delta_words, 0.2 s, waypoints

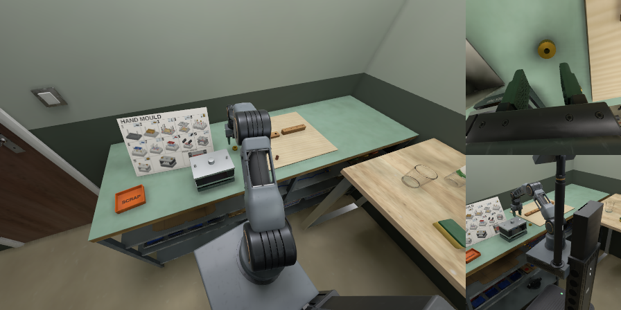R 6 613 664, -1 100 -1, 99 1 14, 46. Base. Head -28 48. Camera 696, 0 74 67, 100 0 0

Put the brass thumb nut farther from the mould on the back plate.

R right 6 down 29 away 10 cw 1 B500500500
